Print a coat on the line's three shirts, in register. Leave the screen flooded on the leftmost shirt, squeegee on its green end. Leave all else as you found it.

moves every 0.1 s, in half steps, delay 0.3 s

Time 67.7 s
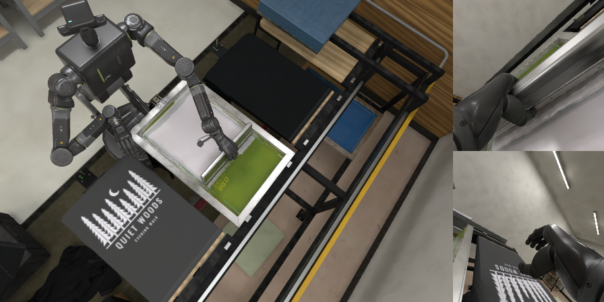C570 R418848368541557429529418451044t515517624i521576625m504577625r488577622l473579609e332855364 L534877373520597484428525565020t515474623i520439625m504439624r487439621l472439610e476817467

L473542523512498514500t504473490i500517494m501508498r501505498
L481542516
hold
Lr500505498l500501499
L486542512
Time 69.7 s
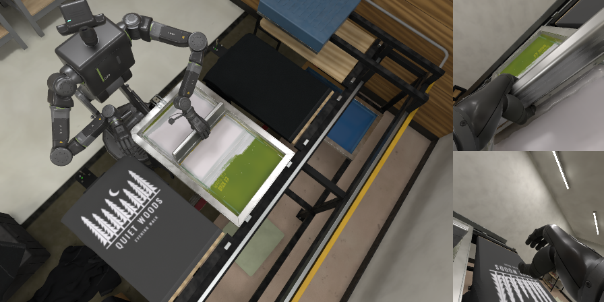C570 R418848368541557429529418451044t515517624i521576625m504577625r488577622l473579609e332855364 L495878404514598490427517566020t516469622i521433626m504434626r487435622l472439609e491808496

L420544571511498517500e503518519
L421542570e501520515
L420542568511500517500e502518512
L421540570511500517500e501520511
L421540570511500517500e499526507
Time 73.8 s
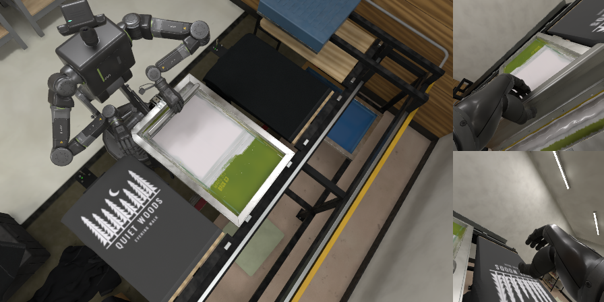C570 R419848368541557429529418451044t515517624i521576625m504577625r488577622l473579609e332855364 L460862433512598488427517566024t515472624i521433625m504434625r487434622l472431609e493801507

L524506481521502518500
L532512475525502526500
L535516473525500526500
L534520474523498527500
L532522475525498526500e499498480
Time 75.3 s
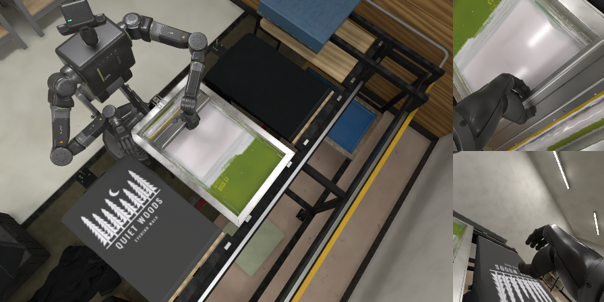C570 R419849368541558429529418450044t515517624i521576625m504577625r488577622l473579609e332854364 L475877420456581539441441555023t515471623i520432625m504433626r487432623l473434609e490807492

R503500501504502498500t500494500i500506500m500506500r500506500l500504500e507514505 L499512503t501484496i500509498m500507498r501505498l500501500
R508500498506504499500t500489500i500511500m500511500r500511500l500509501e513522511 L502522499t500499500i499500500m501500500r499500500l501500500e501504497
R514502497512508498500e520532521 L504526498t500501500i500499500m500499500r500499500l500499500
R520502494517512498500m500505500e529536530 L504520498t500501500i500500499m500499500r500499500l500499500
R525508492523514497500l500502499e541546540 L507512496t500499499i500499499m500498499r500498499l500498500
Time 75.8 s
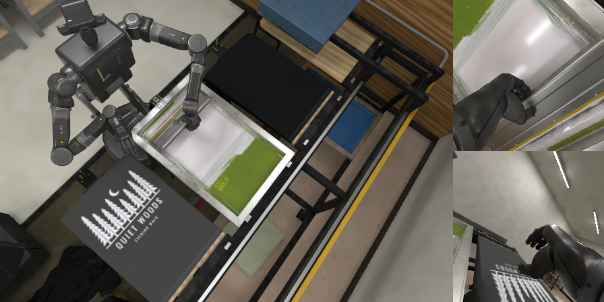C570 R419849368541558430528419449051t515514624i521580625m504580625r488580622l472582609e332855364 L476878420456581540441441555025t515471623i521431626m504432627r487431623l473433609e490807492

R530508489528518497500e553550547 L510504493t500500499m500497499r500498499l500498500
R534510487532520497500e563554557 L515498490t500507500i500493500m500491499r501495499l500490500
R535508489532520497500e569552568 L517494489t501514500i500487500m500487499r501492499l501488500
R535510489534520496500e571548576 L517492489t501520500i501480499m500488499r501486498l500482499
R534508487534522496500e577538579 L516490487499498498500t500513500i501482499m500489499r500486499
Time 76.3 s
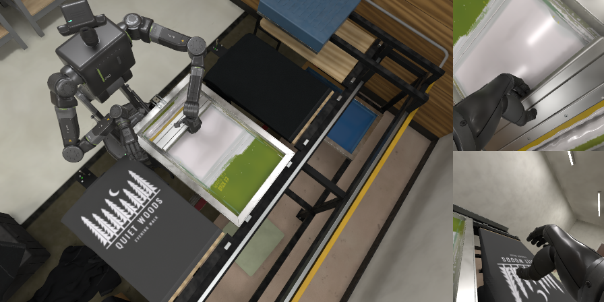C570 R425851365534571438519430431066t515506624i521587625m504587625r488588622l473587610e341866372 L478883418457581539440442555034t514476623i520427625m504428626r487427623l473430609e489809490

R533510485534522496500e580524571 L521480489497494495500t500505501i501484499m500494500r500493500
R535512484534522496500 L529470492493488490500m500498500l500499500
R535510484534522496500 L543458505492476484500i500498500
R533508485536522495500 L556452521493462477500t500499500i500508501r500501500
R531510486536522495500 L561458540494452471500i500510501
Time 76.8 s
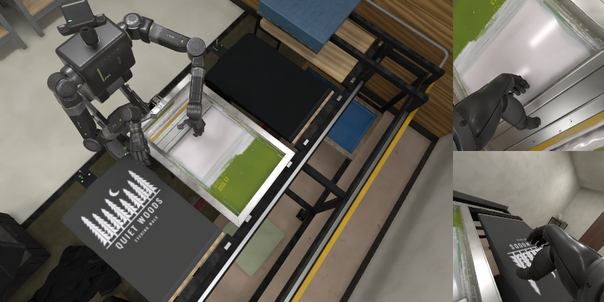C570 R434855362527586457503455411066t515506624i521587625m504587625r488588622l473586610e360876391 L483879415459583537437445555072t515495624i521403624m504411625r487411622l473410609e489808488

R532510483536524495500e570480536 L562466551496446471500i500508501
R532510483534524496500e575478549 L561472556497444472500
R532510483534522496500e577472553 L561472556497442472500
R532512483534522496500e569466543 L561474556499442471500
R531512482536522495500e567458533 L561472556498440470500
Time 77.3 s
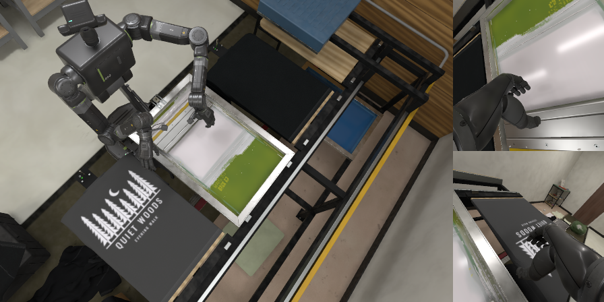C570 R443859358524595482482486403066t515506624i521587625m504587625r488588622l473586610e379873398 L499870422468593517411464528066t515493625i521412626m504412625r488412622l473410609e491801497

R529512483534522496500e561454522 L559474553498442470500
R529512483534522496500e557450514 L559474553497442472500
R530514484532520497500e549448504 L558480551495446482500
R531514482532520497500e542448494 L562486549491448491500
R529518483529518496500e530454484 L564500546481452507500
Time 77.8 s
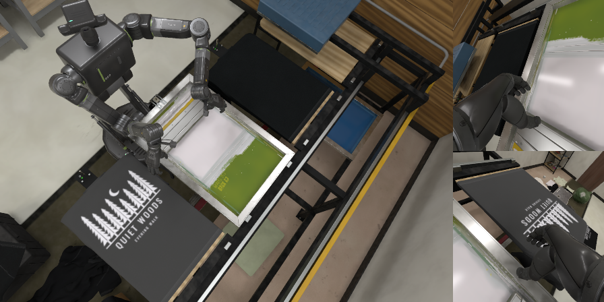C570 R452862355526596508463517409066t515506624i521587625m504587625r488588622l473586610e397863408 L516864435488599502403489479066t515493625i521413626m504412625r488412622l473410609e492795506

R527520486527516495500e519464476 L564510541473456521500
R520530490521514496500e504480473 L564516541466458531500
R513538491515512499500e495494473 L560522539465462532500
R506542495510506497500e486506478 L551538532471468526500
R503540496505504497500e482514482 L535554525478476518500
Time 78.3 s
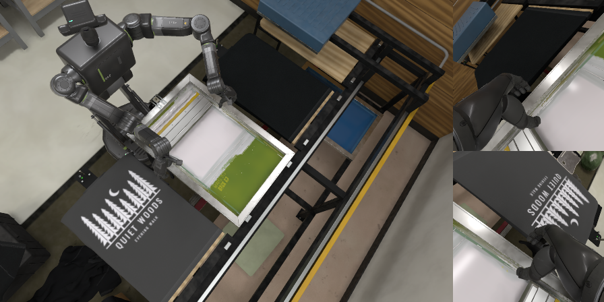C570 R461869352532590530450543425066t515506624i521587625m504587625r488588622l473586610e406850405 L534864447484596479425474439066t515493625i521413626m504412625r488412622l473410609e493799515

R499532498502502499500e484514486 L517558511488488511500
R496522497e488510490 L505552504
R496510500e494506497 L497528499
L497508499501500497500
hold
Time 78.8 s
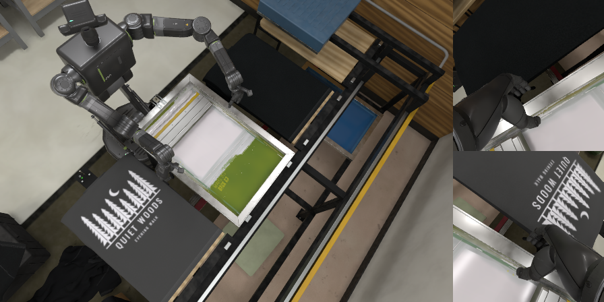C570 R463878351534588533447547429066t515506624i521587625m504587625r488588622l473586610e403853401 L543877452474588459443452433066t515493625i521413626m504412625r488412622l473410609e494807518

hold
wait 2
L495496498
R496496500
hold
R496498500 L497496499
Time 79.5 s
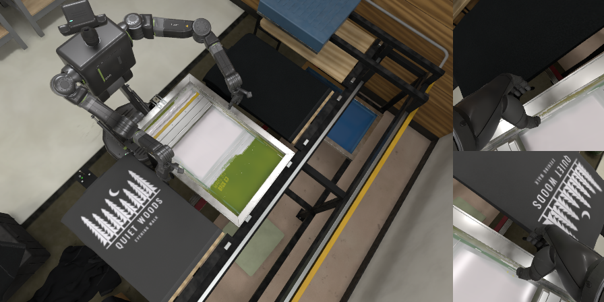C570 R462878351534588533447547429066t515506624i521587625m504587625r488588622l473586610e402853400 L543878452475588460442453433066t515493625i521413626m504412625r488412622l473410609e494808517

hold
hold
R509526509t500507500i500495500m500495500r500495500l499500499e493506495 L491526487t500496500i500503500m500505501r500505500l500506500
R521552518l499500499e487512493 L484552474
R520554517t500506500i500495500m500495500r500495500l499501499e487512493 L484552474t500496500i500504500m500505500r500505500l500505500
R513532511t500505500i500495500m500495500r500495500e493506495 L489530483t500496500i500504500m500506500r500505500l500505500
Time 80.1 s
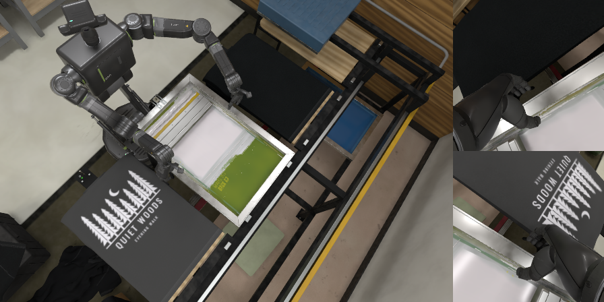C570 R462878351534588533447547429066t515506624i521587625m504587625r488588622l473586610e402853401 L542878451475588460442453433066t515493625i521413626m504412625r488412622l473410609e494808517

Ri500495500m500495500r500495500 L493510495t500496500i500504500m500506500r500505500l500506500
R497500504t500504500i500495500m500495500r500495500 Lt500496500i500504500m500505500r500505500l500505500
Rt500504500i500495500m500495500r500495500l499508498 Lt500496500i500505500m500506500r500505500l500505500
Ri500495500m500495500r500495500 Lt500496500i500505500m500506500r500505500l500505500
Rt500503500i501500500m500495500r500495500l500506498 Lt500496500i500506500m500506500r500505500l500505500
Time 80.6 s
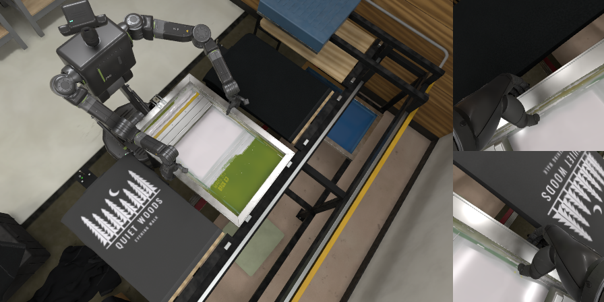C570 R466888354534588533447547429048t515515624i521578625m504578625r488579622l473583611e400856399 L540888447475588460442453433051t515487625i521419626m504422626r488421622l473422609e493812513

Rt500503500i500501500m500495500r500500499 Lt500495500i500501500m500506500r500499500l500499500
Rt500503500m500495500r500501500 Lt500495500m500506500r500498500l500499500
Rt500503500m500500499 Lt500495500m500501500
Rt500503500m500501500 Lt500495500m500500499
Rt499503500 Lt500495500
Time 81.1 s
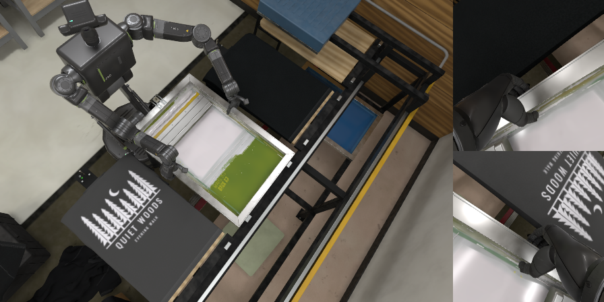C570 R466888355534588533447547429040t515520624i521577625m504572625r488575622l473590609e400856399 L540888447475588460442453433039t515481625i521424626m504430626r487426622l473426609e493813513

Rt499503500 Lt500495500
Rt500503500 Lt500495500
Lt500498500
Rt500503499i500497499m500497499r500499499l500498501 L498496501500498500500t501488497i499509499m500505499r500502500l500501500
Rt501517495i500489498m500493498r500497499l500497501 Lt502476491i499516497m500509497r500504499l500502500
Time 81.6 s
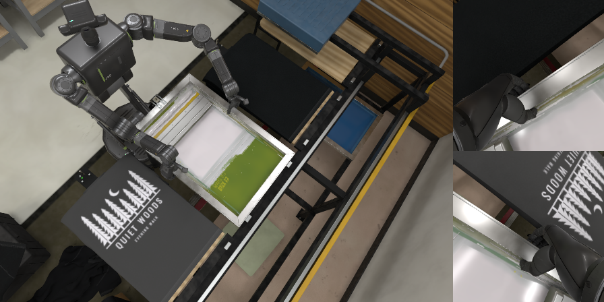C570 R466888355534588533447547429035t515525624i521577625m504573626r488576622l473590609e400856399 L540888447475588460442453433032t515473625i521423626m504429626r487423622l473424609e493812513

Rt503529490i500483497m500490497r500495499 Lt503467486i499520495m501511496r500505499l500503500
Rt503531488i500482497m500490497l500499500 Lr500505499l500504500
Rt503530488i499482496r500495499 Li500518496
Ri499482496m501492498r500495499l500499500 Ll500505500
Lr500504500
Rt503528489i500482496
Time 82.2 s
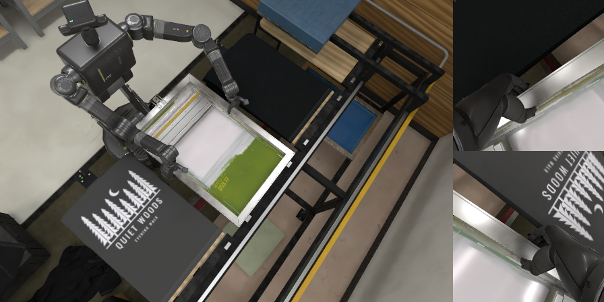C570 R467888355534588533447547429027t515529623i521574625m504569625r487574621l473587610e400856400 L540889447475588460443453433025t515470624i521426625m504433625r487426621l472424609e493813513

L499492503
hold
Lr501505499
hold
R495484494 L499486503
R495476494e501490484 L501476502
R495464494498500501500e500484473 L501464502500498500500
R493450495498500501500r501495499l500499500e500480469 L501450502
R495436494e503472462 L500436504502498499500
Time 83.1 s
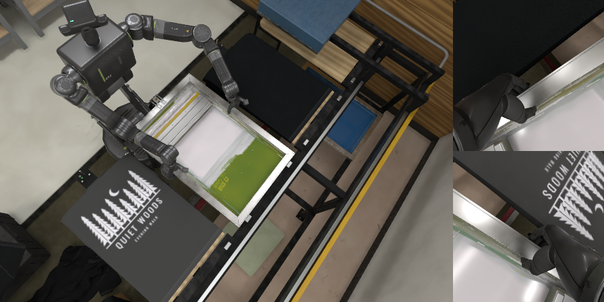C570 R467889355534588534447547429024t515531623i521573625m505567625r487573621l473586610e400856400 L539889447474588460442453433025t516469623i521426625m505433625r488428622l473424609e493813513

R495428494e511468474 L500428504
R496428493e539464523 L502430504
R493430495e549466547 L503430505
R490438498e545466544 L502434508499498498500
R490454498e525474523 L501448506
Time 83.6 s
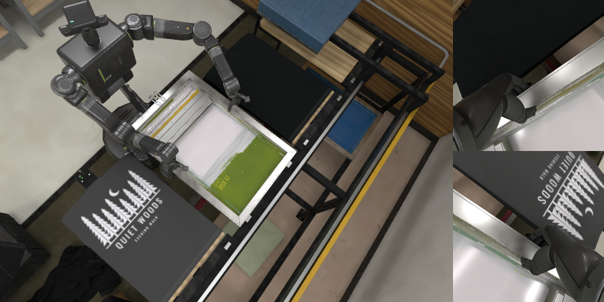C570 R467877355534588534447547429024t516531623i521574625m505567625r488572621l473585610e401852396 L539877446474588460443453433025t516469624i521426625m505433625r488428622l473424609e494807514

hold
R492486493 L502482504
hold
hold
B500502500
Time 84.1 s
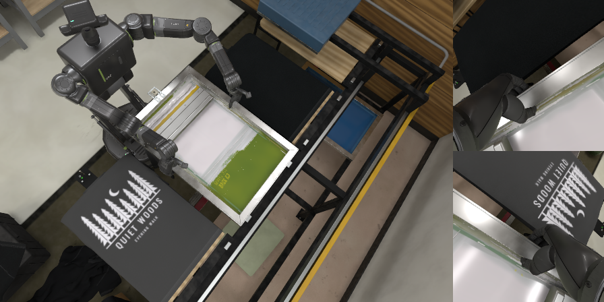C570 R467870355533588534447548430024t516531623i521573625m505566625r488572621l473585610e407848403 L539870446474588460443453433025t516469624i521426625m505433625r488428622l473424609e494804515

B500507500
Rt501527489i499482495 Lm499507498l501505500 B500514500
B500521500
B500528500
B500534500
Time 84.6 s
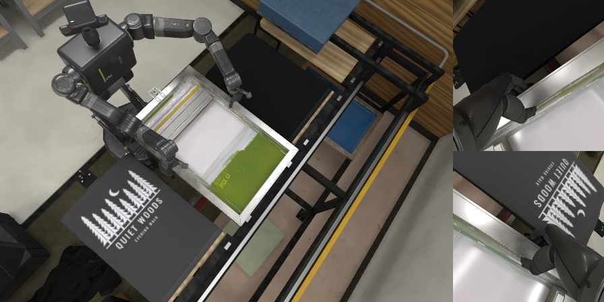C570 R467870356534588534447548430024t516531623i521573625m505566625r488572621l473585610e408848404 L540870447474588460443453433025t516470624i521426625m505433625r488428622l473424609e494804516

B499539500
B499544499
B500548499
B500553500
B499557500
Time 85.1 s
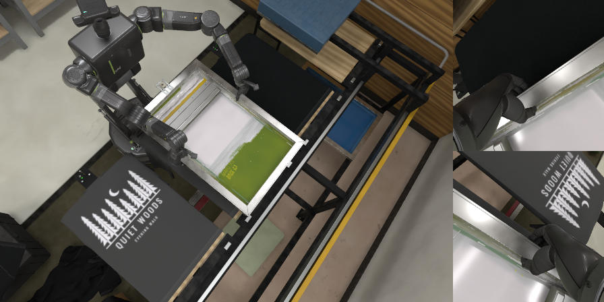C570 R478870369533588534447548430024t516531623i521573624m505566625r488572621l473585610e417848416 L551870460474588460443453433025t516470624i521426625m503433625r488428622l473424609e504804528

B499560499
B500563499
B500566500
B499567500
Lt501470488m501506498l500504500 B499566500
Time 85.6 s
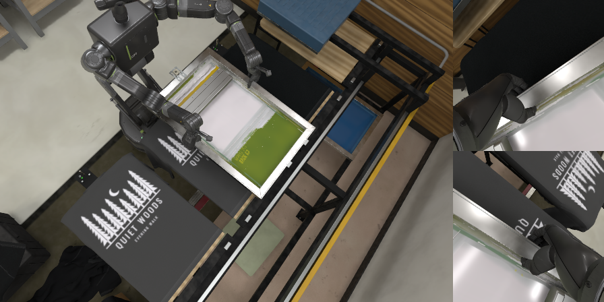C570 R495870392534588534447548430024t516531623i521573624m505566625r488572621l473585610e434848437 L568870483474588460442452434025t516469624i521426625m503433625r488428622l473424609e521804549

B500566499
B500567499
B499566499
B499562500
B500560500
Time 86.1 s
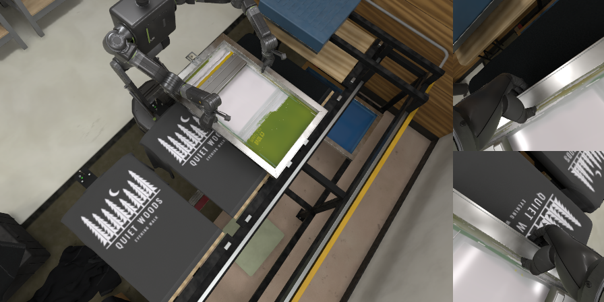C570 R519870421534588534447548430024t516531623i521573624m505566625r488572621l473585610e460848469 L592870512474588460442453434025t516470624i521426625m504433625r488428622l473424609e547804581

B500556500
B499553499
B499548499
B500544499
B500539500
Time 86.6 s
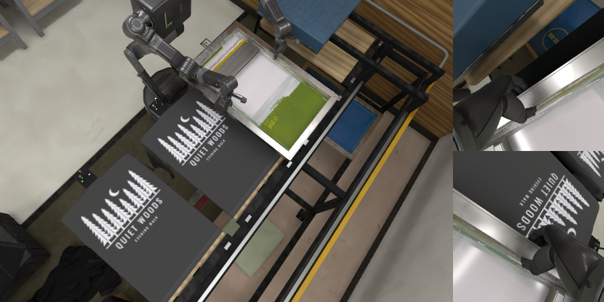C570 R538870445534588534447547430024t516531623i521573624m505566625r488572621l473585610e479848493 L611870536473588460442452434025t516470624i521426625m504433625r488428622l473424609e566804605

B500533500
B500526500
B500520500
B500514500
B500507500
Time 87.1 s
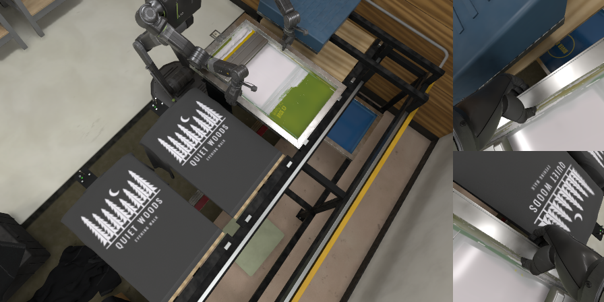C570 R549870459534588534447547430024t516531623i521573624m505566625r488572621l473585610e489848506 L623870550473588460442452434025t516470624i521426625m504433625r488428622l473424609e576804617

hold
hold
hold
hold
Rt500526490i500482496
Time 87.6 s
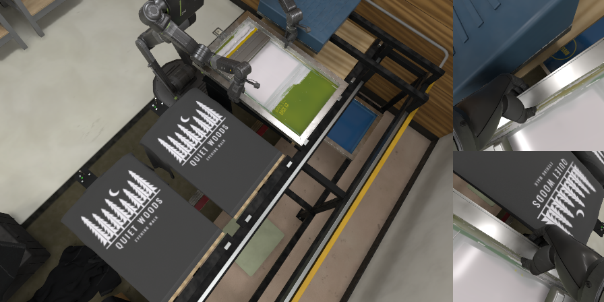C570 R552870462534588534447548430024t515531623i521573624m505566625r488572621l473585610e493848511 L625870553473588460442452434025t516470624i521426625m504433625r488428622l473424609e580804622

hold
hold
hold
R493492499500500500500 L495490503500500500500
R492500502501500502500 L495498507501500502500
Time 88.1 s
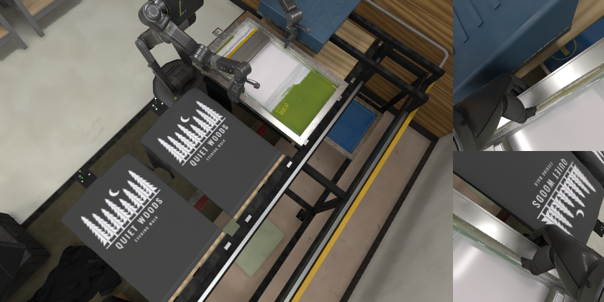C570 R552870463534588534447548430024t515531623i521573625m505566625r488572621l473585610e493848511 L625870553473588460442452434025t516470624i521426625m504433625r488428622l473424609e580804622

R491510505502498504500 L493506513504498503500t501471488r500506498
R491512505502498504500 L494508514504498503500
R491516505502498504500e493506490 L493510513504498503500
R491518500502500504500e487506484 L497514508
R494520497e486506478 L499518503503498501500
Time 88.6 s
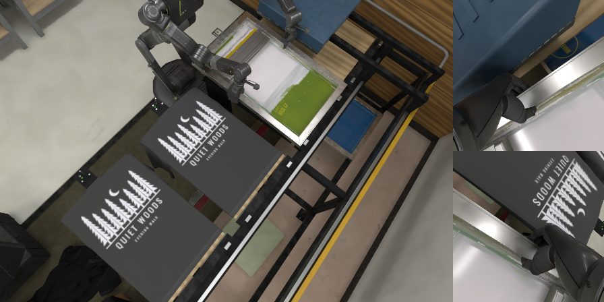C570 R551873463532588536446548431024t515531623i521573625m505566625r488572621l473585610e493848511 L624873554472588461443452433025t516469624i521426625m504433625r487428622l473424609e580805622

R496516493499500503500e489500479 L503514501
R498512492e493498481 L504508500503500501500
R500502491e494492485 L506500499
R500498491e496490484 L508496498499498498500
R502494490496500497500e496492484 L507492496498498496500
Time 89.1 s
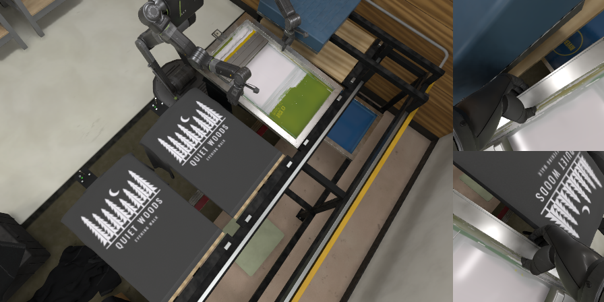C570 R551880464530588538445548432024t515531623i521573625m505566625r488572621l473585610e490851508 L624881555470588463445452432025t516469624i521426625m504433625r487428621l473424609e580809621

R500494491496500497500e496494484 L506492499497498495500
R498496492496500497500e492498488 L503496501
R495500494495500496500e490506489 L501498502497500495500
R495504494495500496500e486510491 L501502502497500495500
R495504494495498496500e486510491 L499504503497498495500
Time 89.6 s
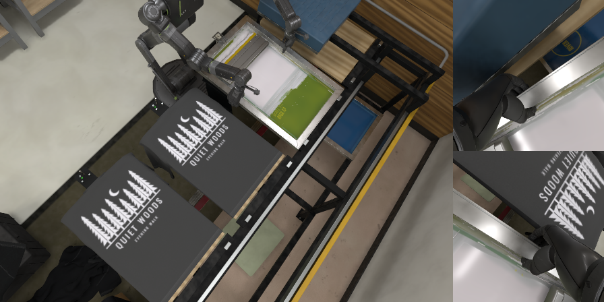C570 R553883463531588537445548431024t515531623i521573625m505566625r488572621l473585610e488851505 L626883554471588462444452433024t516469624i521426625m504433625r487428621l473424609e580811619

R495504494494498497500e487508493 L501504502497498495500
R495510494494500497500t502526490m500495498r500495499e485510492 L501508502497498495500
R496510493496500497500e486508491 L501508502497498495500
R495500496e490502489 L502498504
Re495496491
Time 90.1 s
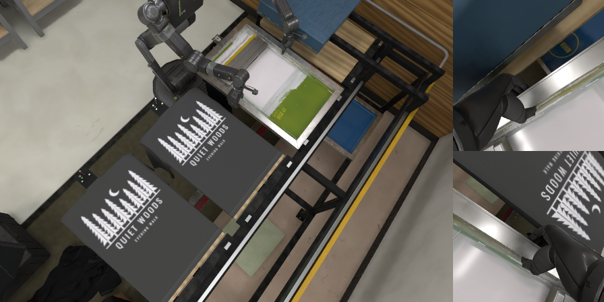C570 R553887463534588534447548430023t514531623i521573625m505566625r488571621l473585610e485855505 L626887554473588460443452434024t515469623i521427625m504434625r487429621l473424609e580812620

L502490504
hold
hold
R496490500500500500500 L496490502500500500500
hold
hold
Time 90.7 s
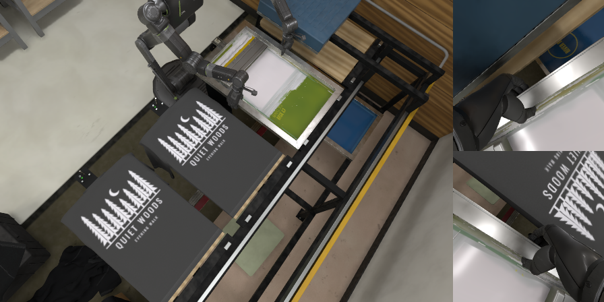C570 R553889463535587534448548430023t514531623i521573625m504566624r488571621l473585610e483856503 L626889554475587459442452434024t515469623i521427625m504434625r487429621l472424609e580813621

hold
R496498500t502516495i500489498m500497499r500497500 L498496501t500482494i500510498m500503499r500503499l500503500
Rt500503499i500498500m500499500r500499500 Lt500497499i500502500m500501500r500501500l500501500
Rt500499500i500501500m500501500r500501500l500501500 Lt500501500i500499500m500499500r500499500l500499500
R497496499t500499500i500501500m500502500r500502500 Lt500501500i500499500m500498500r500498500l500498500
Rt500498500i500501500m500502500r500503500l501500500 Lt500501500i500498500m500498500r500498500l500497500
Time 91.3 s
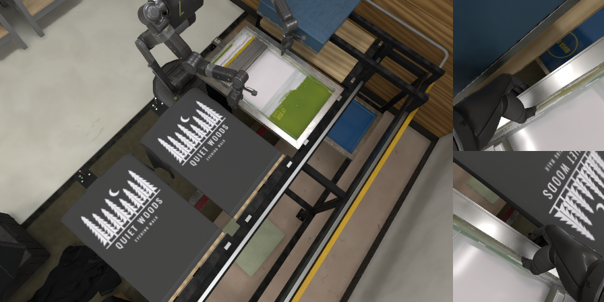C570 R553889463535587534448549430023t514532623i521573625m504566624r488571621l473585610e483856504 L626889554474587459442452434024t515469623i521427625m504434625r487429621l472424609e580813621

Rt500498500i500502500m500503500r500503500l501501500 Lt500501500i500498500m500497500r500497500l500497500
Rt500489501i500507500m500510500r500507500l500505499 Lt500510500i500493500m500491500r500493500l500494500
Rt500483501i500514500m500517500r500512500l500510497 Lt500519500i500487500m500484499r500488500l500490500
Rm500512500r500509500l499509497 L496498500t500516500i500490500m500487500l500493500
Rt500491500i500504500r500504500l500505498 Lt500508500i500496500m500494500r500496500l500498500
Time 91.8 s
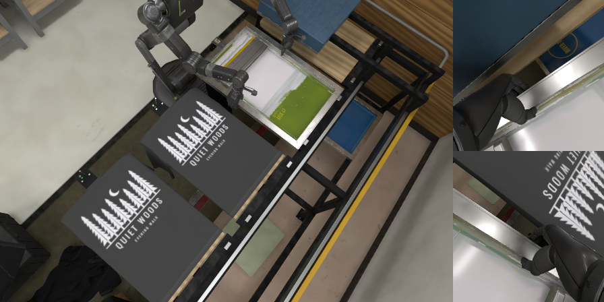C570 R553889463535587534448548430029t514529623i521576625m504569625r488574621l473587610e483856503 L626889554475587459442452434030t515473624i521423625m504431625r487426621l473421609e580813621

Ri500497500r500499500l500501500 Li500502500r500501500l500502500
Rt501498500i500495500r500499500l500498501 Li500504500
Ri500496500l500497501 Li500504500l500501500
Rl500496502
Rl500496501
